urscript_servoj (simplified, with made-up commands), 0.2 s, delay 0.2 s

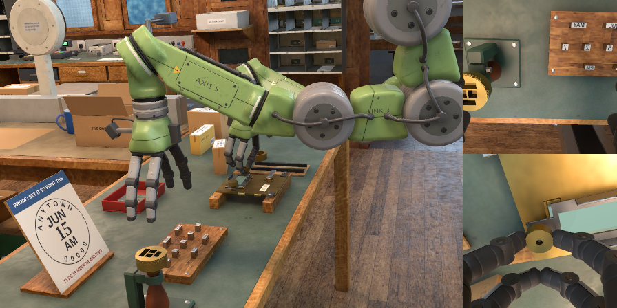R joints 4 -11 44 83 130 131 49, 515 -237 64, 22 -5 -98, 21 98 0, 18, tips 18 -17 146, 18 17 146, -18 6 143, -18 -6 142. L joints 12 -16 93 42 75 -165 153, 483 285 185, 0 0 -100, 0 -100 0, 126, tips 18 74 147, 18 -74 147, -18 -74 147, -18 74 147. Torso joints 804. Base. Camera 55 1064 535, 33 -89 -30, -94 -33 -7
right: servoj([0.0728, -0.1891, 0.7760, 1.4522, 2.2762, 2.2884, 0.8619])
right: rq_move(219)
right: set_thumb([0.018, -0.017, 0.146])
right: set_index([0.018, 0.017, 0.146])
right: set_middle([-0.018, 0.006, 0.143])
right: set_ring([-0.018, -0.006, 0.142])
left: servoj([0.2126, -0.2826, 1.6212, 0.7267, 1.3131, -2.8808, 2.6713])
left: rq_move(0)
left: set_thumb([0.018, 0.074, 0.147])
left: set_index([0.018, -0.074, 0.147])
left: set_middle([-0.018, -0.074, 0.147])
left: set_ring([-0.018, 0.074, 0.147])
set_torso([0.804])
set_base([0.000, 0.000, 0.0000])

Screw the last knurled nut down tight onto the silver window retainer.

right: servoj([0.0001, -0.0829, 0.7095, 1.4036, 1.9228, 2.5151, 1.6689])
right: rq_move(249)
right: set_thumb([0.019, -0.008, 0.143])
right: set_index([0.017, 0.000, 0.140])
right: set_middle([-0.018, 0.003, 0.141])
right: set_ring([-0.018, -0.002, 0.141])
left: servoj([0.2123, -0.2838, 1.6223, 0.7271, 1.3131, -2.8809, 2.6718])
set_base([0.000, 0.000, -0.0001])
